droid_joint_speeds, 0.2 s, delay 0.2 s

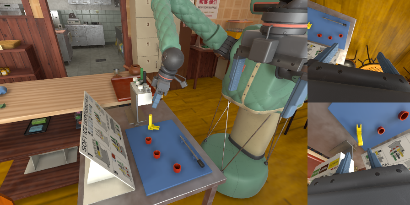R joints 129 18 -129 113 -82 62 111, 717 -5 155, 29 -14 -95, 44 90 0, 46. L joints 135 61 -115 108 114 -98 44, 674 390 366, 0 0 -100, 0 100 0, 110. Torso joints 445. Base. Camera 993 564 519, -37 -78 -50, -91 42 1

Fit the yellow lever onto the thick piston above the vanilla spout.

[-0.12, -0.05, 0.00, -0.08, -0.05, 0.06, 0.16, 0.58, 0.00, 0.01, 0.00, 0.01, 0.00, 0.00, 0.00, 0.00, 0.001, 0.000, 0.000, 0.00]
